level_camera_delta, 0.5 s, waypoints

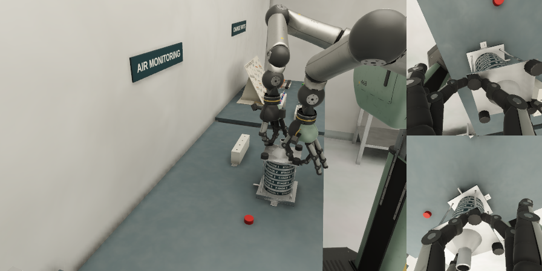R 253 490 978, 3 100 -8, 74 3 67, 20, tips 0 -19 145, 23 84 143, 0 18 147, -23 85 143. L 316 491 837, -2 100 8, -78 -7 63, 20, tips 0 20 145, 23 -85 142, 0 -17 146, -23 -88 140. Base. Camera 681, 0 43 90, 100 1 0

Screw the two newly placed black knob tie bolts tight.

R500500500504622490485t500517493i500504496m500473488r500504497 L499499501498622511485t500483493i500506503m500524490r500501501
